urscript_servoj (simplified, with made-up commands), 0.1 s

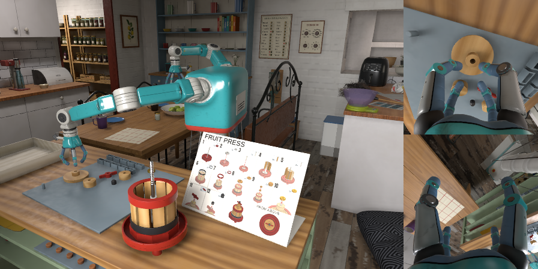R joints 103 78 -82 115 -67 90 147, 394 -281 319, 0 0 -100, 0 100 0, 126, tips 0 -73 123, 72 0 123, 0 72 123, -72 0 123. L joints 62 76 -78 61 -79 73 -46, 482 589 92, 0 0 -100, 74 -68 0, 43, tips 0 28 123, 29 0 123, 0 -28 123, -28 0 123. Torso joints 514. Base. Camera -506 1546 632, 35 -88 -31, -93 -36 0
right: servoj([1.7926, 1.3594, -1.4259, 2.0002, -1.1670, 1.5731, 2.5733])
right: rq_move(0)
right: set_thumb([0.000, -0.073, 0.123])
right: set_index([0.072, 0.000, 0.123])
right: set_middle([0.000, 0.072, 0.123])
right: set_ring([-0.072, 0.000, 0.123])
left: servoj([1.0826, 1.3268, -1.3549, 1.0686, -1.3719, 1.2658, -0.8030])
left: rq_move(168)
left: set_thumb([0.000, 0.028, 0.123])
left: set_index([0.029, 0.000, 0.123])
left: set_middle([0.000, -0.028, 0.123])
left: set_ring([-0.028, 0.000, 0.123])
set_torso([0.514])
set_base([0.000, 0.000, 0.0000])

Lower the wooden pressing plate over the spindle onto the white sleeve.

left: servoj([1.0637, 1.2724, -1.3599, 1.0165, -1.3855, 1.2366, -0.8237])
left: set_thumb([0.000, 0.029, 0.123])
left: set_middle([0.000, -0.029, 0.123])
left: set_ring([-0.029, 0.000, 0.123])
set_base([0.000, 0.000, -0.0001])
